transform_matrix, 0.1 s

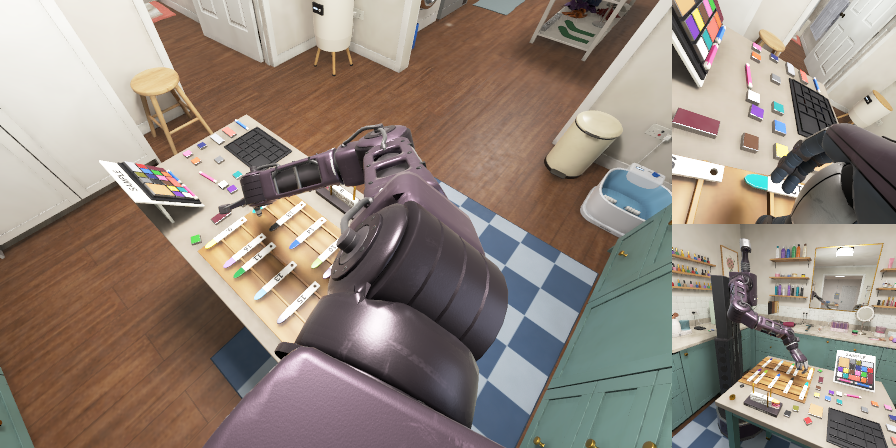R 475 -408 76, 5 2 -100, 71 -71 2, 27, tips 13 20 105, 20 59 105, 6 59 105, -8 34 55, -17 32 50. Base. Head -64 56. Camera 82 -66 706, 24 -50 -83, -90 -44 0
matrix: 0.705 0.708 0.049 0.475 0.708 -0.706 0.023 -0.408 0.050 0.018 -0.999 0.076; gripper: 0.027; thumb: 0.013 0.020 0.105; index: 0.020 0.059 0.105; middle: 0.006 0.059 0.105; ring: -0.008 0.034 0.055; little: -0.017 0.032 0.050
base: 0.000 0.000 0.000
head: -1.121 0.976

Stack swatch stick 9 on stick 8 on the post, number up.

matrix: 0.571 0.820 0.050 0.499 0.819 -0.572 0.036 -0.381 0.059 0.020 -0.998 0.059; index: 0.020 0.060 0.105; middle: 0.006 0.060 0.106; ring: -0.008 0.034 0.056; little: -0.017 0.033 0.050
head: -1.119 0.976
